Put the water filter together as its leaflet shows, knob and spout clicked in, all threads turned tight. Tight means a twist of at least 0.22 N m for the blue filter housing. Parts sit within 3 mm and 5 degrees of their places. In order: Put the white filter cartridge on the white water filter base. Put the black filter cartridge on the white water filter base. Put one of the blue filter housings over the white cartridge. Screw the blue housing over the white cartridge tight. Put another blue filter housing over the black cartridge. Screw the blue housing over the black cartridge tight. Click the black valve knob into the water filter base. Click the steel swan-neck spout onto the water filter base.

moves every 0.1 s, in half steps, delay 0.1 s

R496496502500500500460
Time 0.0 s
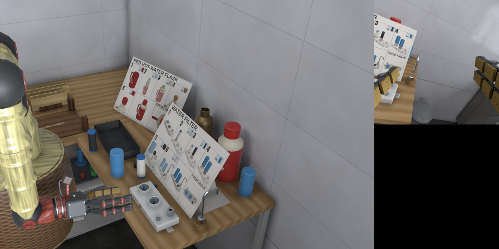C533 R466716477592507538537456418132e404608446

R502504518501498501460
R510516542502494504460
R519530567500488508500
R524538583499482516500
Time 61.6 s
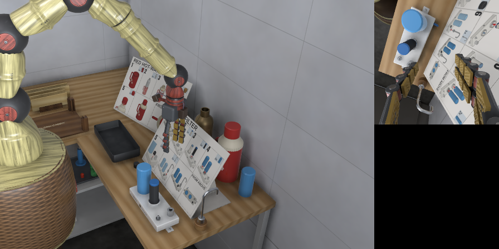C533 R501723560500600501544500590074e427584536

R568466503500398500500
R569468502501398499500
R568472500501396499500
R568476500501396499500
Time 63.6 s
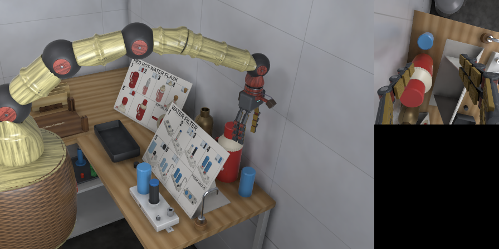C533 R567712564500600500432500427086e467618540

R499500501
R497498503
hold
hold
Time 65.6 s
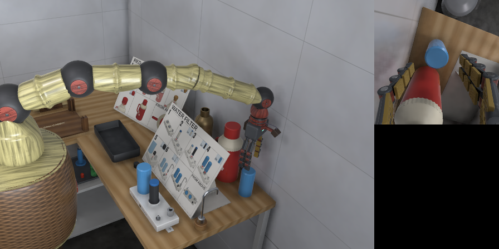C533 R577746569500600500440500420086e477650544

hold
hold
hold
hold
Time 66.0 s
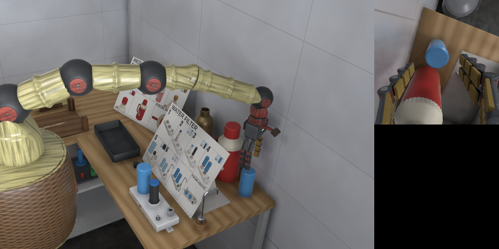C533 R577745569500600500440500420086e477650544

R491496497
R490494496
hold
hold
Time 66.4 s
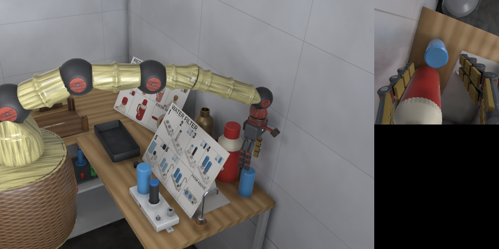C533 R577746568500600500440500420086e477649544

hold
hold
R496518499500500500495
R496542499
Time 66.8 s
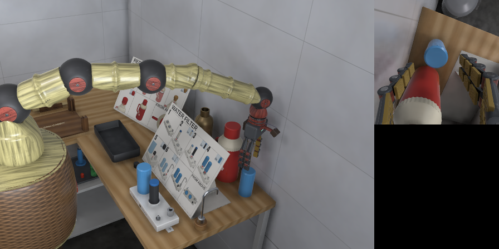C533 R577745568500600500440500420086e477649544

R496556499
R496550499
R493538499
R493526499
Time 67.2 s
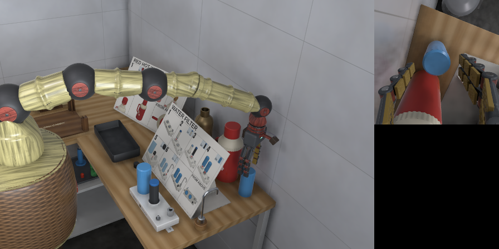C533 R577756568500600500440500420082e478657544

R494510500
hold
hold
R494496497500500500463
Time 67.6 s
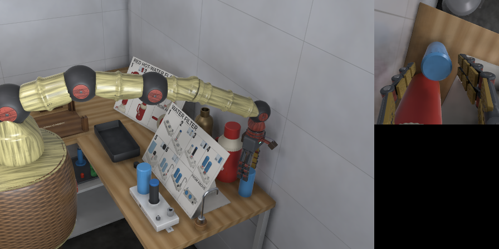C533 R577760569500600500440500420081e478660544

hold
hold
hold
hold
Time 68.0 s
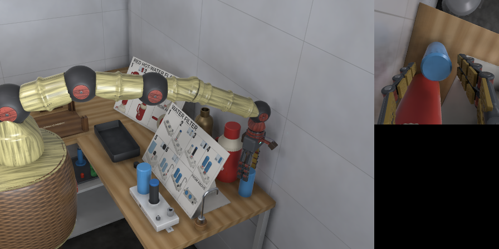C533 R577760568500600500440500420076e478660544

hold
hold
R493496499
hold
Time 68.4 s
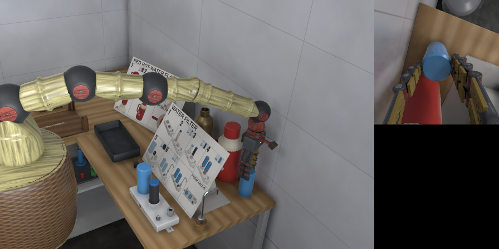C533 R577760568500600500440500420057e478660544

hold
hold
hold
R493468493
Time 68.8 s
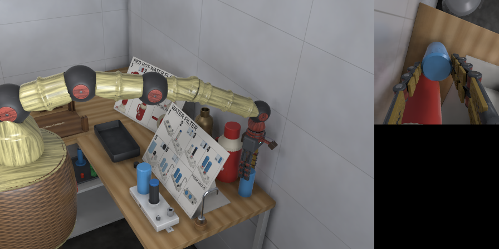C533 R577760568500600500440500420056e478660544

R492440485
R492412465501496499500
R485410445500494500500
R485410431500492500500
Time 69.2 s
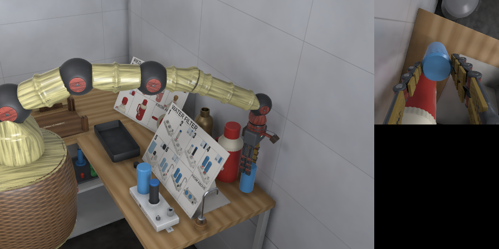C533 R576748564501600500442501419056e477649542

R485414428499490501500
R486416424499490501500
R486418424499490501500
R483418421499488501500
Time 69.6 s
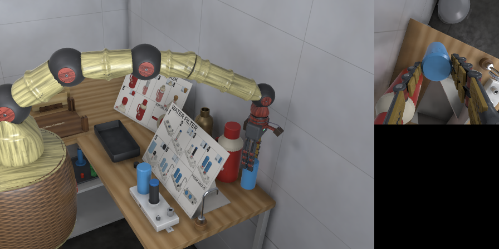C533 R573731548501600500447501415056e473632534

R480418421499488501500
R470420423499488501500
R462424426499488501500
R444430437500486500500
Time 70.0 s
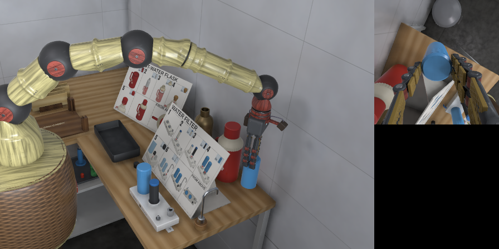C533 R569715532501600500454500411056e468618526

R427438446500486500500
R407454462499488501500
R395470481500488503500
R390488501500486503500
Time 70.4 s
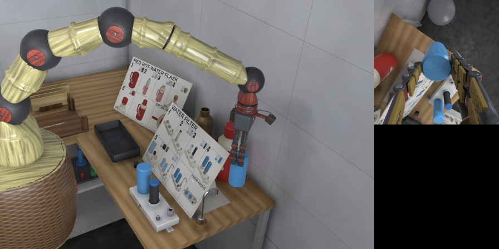C533 R553705522501600500463501407056e455601520

R389502514500486503500
R391514524497488503500
R394518529499488501500
R395520534500488503500
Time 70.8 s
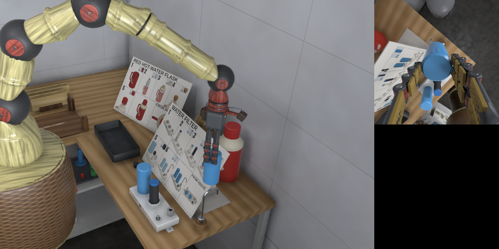C533 R531707525501600500472500404056e440588521

R394520532500488503500
R394522532500488503500
R395522534501488501500
R396522532501490501500
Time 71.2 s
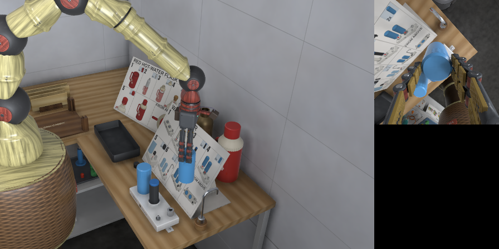C533 R510712531501600500480500402056e427581523

R399522532501492501500
R409522527501492501500
R422522523500494503500
R441522516500496503500
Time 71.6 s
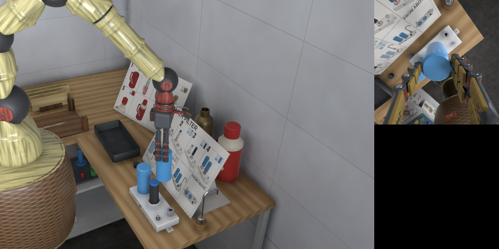C533 R490717537501600500487500401056e415577525

R459522511
R479514505500498500500
hold
hold
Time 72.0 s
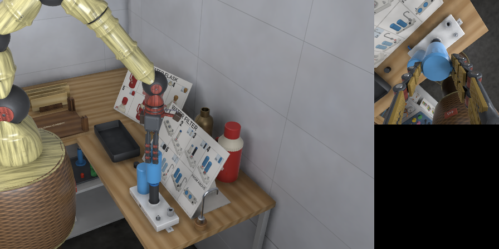C533 R483722540500600500488500401056e413577526

hold
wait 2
R501496499
hold
hold
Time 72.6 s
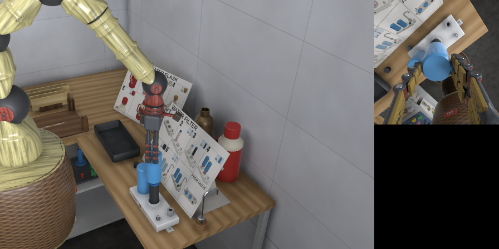C533 R483722540500600500488500401056e413577526

hold
R499504499
R500514500
R501534499
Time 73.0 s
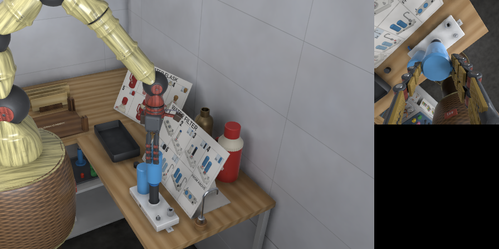C533 R483722540500600500488500401056e413577526

R500550500
R497566497
R496572499
R496566499
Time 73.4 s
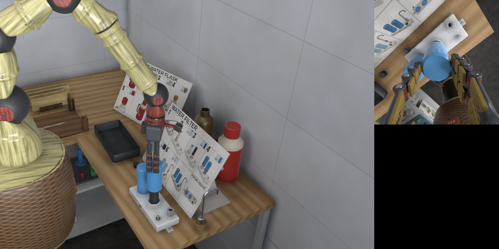C533 R484734540499600500488500401056e420582528

R496556499
R497542497
R497532497
R499522499
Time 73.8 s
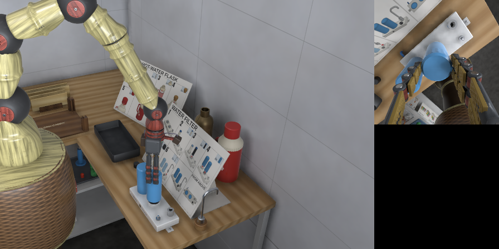C533 R484746540500600500488500401056e428589529

R497518500
R500512500
R499510499
R499504499
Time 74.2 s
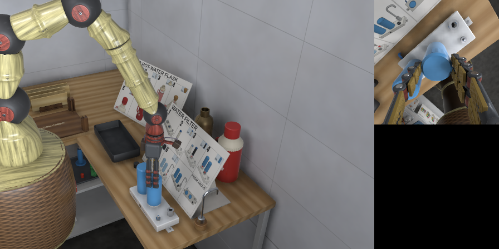C533 R484750540500600500488500401056e430592530

hold
R497500497
hold
R497500497500508500500
R497500497500546500500
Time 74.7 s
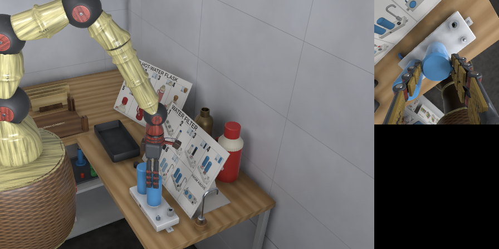C533 R484751540500600500488500401056e431592530

R497500500500586500500
R497500500500608500500
R496500499500614500500
R496500499500614500500
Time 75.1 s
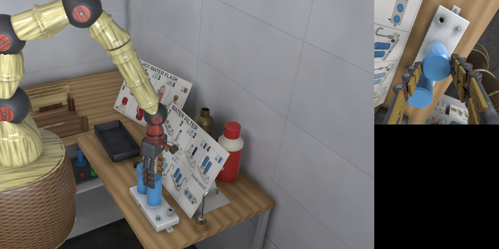C533 R484751540500600500442500419056e431592530

R496500499500614500500
R496500499500614500500
R494500497500614500500
R494500497500614500500
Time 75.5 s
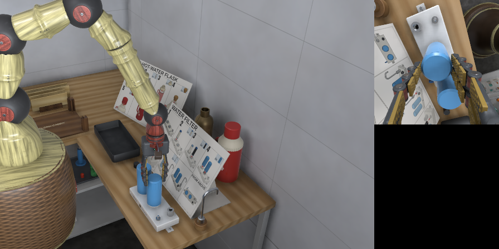C533 R484751540500600500401500487056e431592530

R494500497500614500500
R493500499500614500500
R493500499500614500500
R493500499500614500500
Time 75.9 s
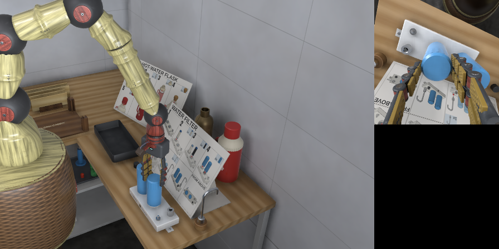C533 R485751540500600500423500563056e431592530

R493500499500614500500
R492500500499614501500
R492500500499614501500
R492500500499614501500
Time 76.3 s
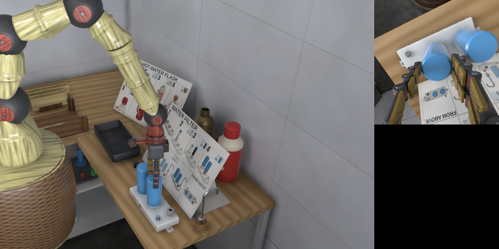C533 R485751540501600501493499600056e432592530

R493500502499614501500
R493500502499614501500
R493500502499614501500
R493500502499614501500
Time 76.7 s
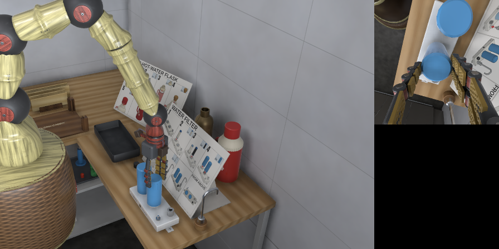C533 R484751540501600500568499573056e432592530

R494500503499614501500
R494500503500614503500
R494500503501614501500
R494500503501614501500
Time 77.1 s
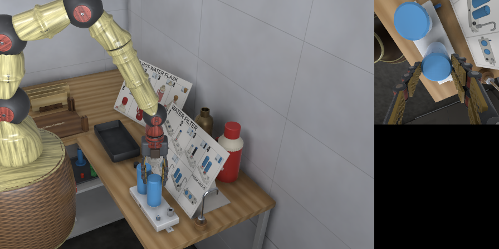C533 R484751540501600500600499500056e432592530

R496500502501614501500
R496500502501614501500
R496500502501606501511
R496500502501568501500
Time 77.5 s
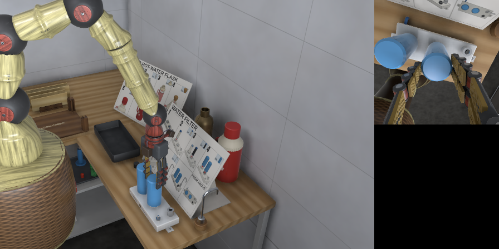C533 R484751540501600500569499427056e432592530

R496500502501528501500
hold
hold
hold
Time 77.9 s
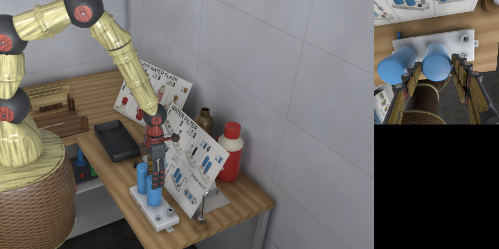C533 R484751540500600500543500410059e432592530

hold
hold
R499496499500492500500
R499498499500454500500
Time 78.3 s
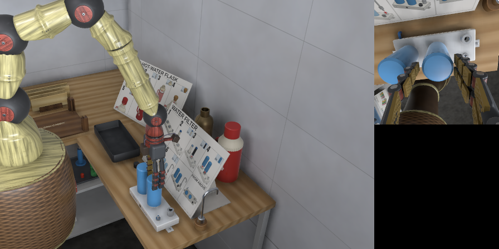C533 R484752540500600500543500410067e432592530

R500498500500412500500
R500498500500390500500
R499496499501386499500
R497496497501386499500
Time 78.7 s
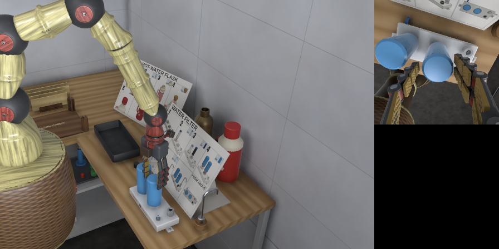C533 R484752540500600500583500444067e433592530

R497496497500386500500
R499498499500386500500
R499498499500386500500
R499496499500386500500
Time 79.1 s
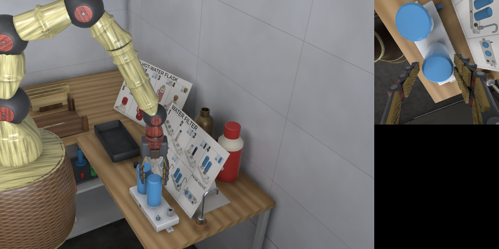C533 R484752540500600500597500522067e432592530

R497496500500386500500
R497496500500388500500
R499498499500388500500
R499498499500386500500
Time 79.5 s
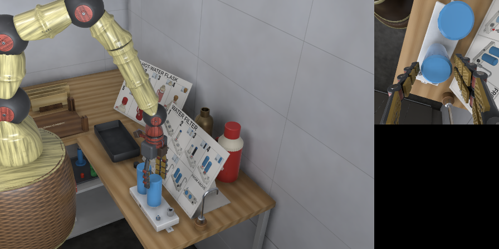C533 R484752540501600500559500581067e432592530

R499498499500386500500
R499498499500386500500
R499496499500386500500
R499496499500386500500
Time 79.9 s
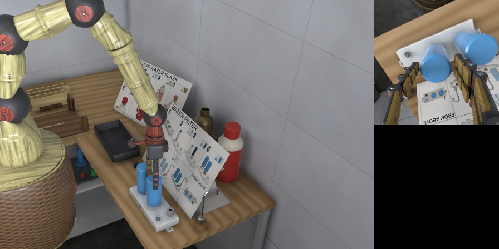C533 R484752540500600500471500596067e433592530

R497498497500386500500
R496498499500386500500
R497498500500386500500
R499496499500386500500
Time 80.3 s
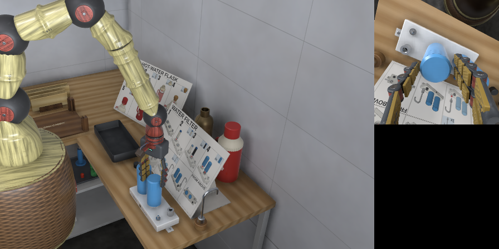C533 R484752540500600500410500543067e433592530

R499498499500388500500
R499498499500388500500
R497498500500386500500
R499496499500386500500
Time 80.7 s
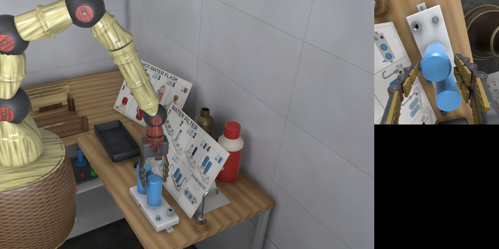C533 R484752540500600500407500464067e433592530

R499496499500386500500
R499496499500386500500
R497498500501394501500
R497498500501432501500
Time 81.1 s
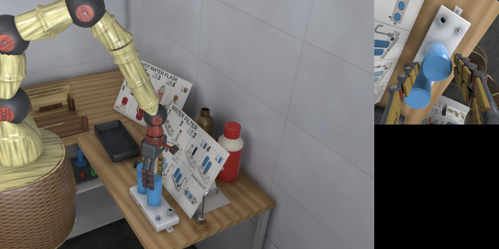C533 R484752540500600499463500407067e433592530

R499498499501474499500
hold
R497496497500500500477
hold
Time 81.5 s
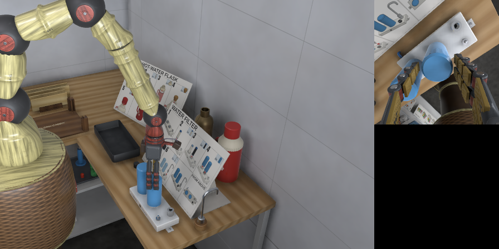C533 R484752540500600500493500400067e433592530

hold
hold
hold
hold
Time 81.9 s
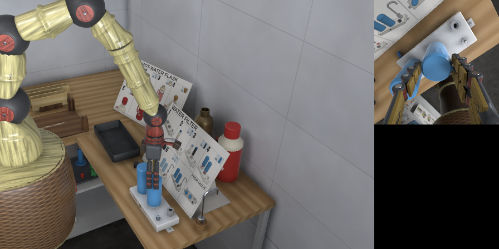C533 R484752540500600500493500400057e433592530

hold
hold
hold
hold
